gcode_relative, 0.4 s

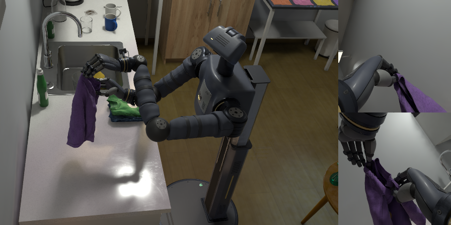R 617 -20 342, 93 36 -4, 33 -78 54, 5, tips 17 44 119, 21 61 123, 4 68 124, -12 68 122, -28 70 109. L 651 15 471, 84 20 -50, -49 -11 -86, 0, tips 16 -40 125, 22 -53 126, 3 -48 126, -13 -47 122, -27 -49 110. Base. Camera 697 1313 1434, -23 -71 -66, -97 21 11

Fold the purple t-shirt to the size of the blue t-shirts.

T1 G91 G1 X0.0 Y0.0 Z0.0 A0.0 B0.0 C0.0 S0.0
T1 M100 (thumb) 0.3 5.1 -1.2
T1 M100 (index) 0.2 -4.8 -0.8
T1 M100 (middle) 0.0 -4.3 0.1
T1 M100 (ring) 0.0 -5.6 0.0
T1 M100 (little) -0.1 -5.2 0.0
